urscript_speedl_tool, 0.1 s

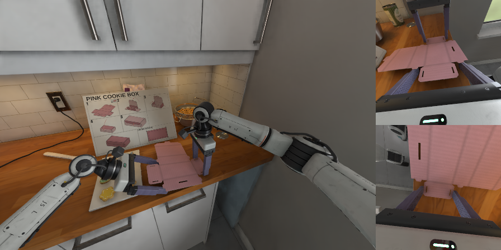R 55 446 397, 0 100 0, -37 0 93, 93. L -109 441 331, 76 57 30, 37 0 -93, 128. Base. Camera 459, 0 52 86, 100 0 0

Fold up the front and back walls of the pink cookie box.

speedl(in_tool([0.000, 0.000, 0.000, 0.00, 0.00, 0.00]), a=5) # right
rq_move(44) # right
speedl(in_tool([0.000, 0.000, 0.000, 0.00, 0.00, 0.00]), a=5) # left
rq_move(0) # left
set_base([0.000, 0.000, 0.00])
